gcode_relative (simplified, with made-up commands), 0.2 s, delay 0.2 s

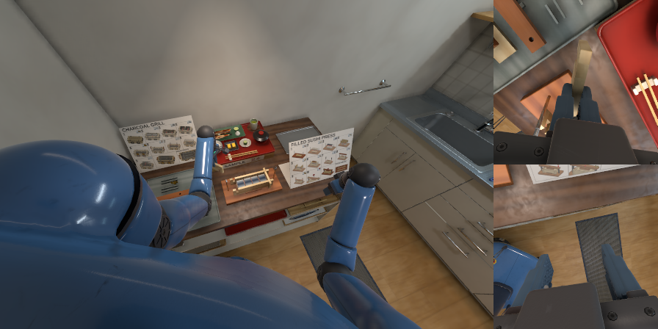R 551 -180 1108, 30 2 -95, 63 -76 18, 64. L 522 422 1000, 0 0 -100, 100 -4 0, 11. Base. Head 24 54. Camera 98 29 1742, 54 24 -81, 41 -91 0

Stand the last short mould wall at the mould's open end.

T2 G91 G1 X-11.2 Y-46.7 Z-1.0 A-0.4 B0.2 C-15.5 S0.0
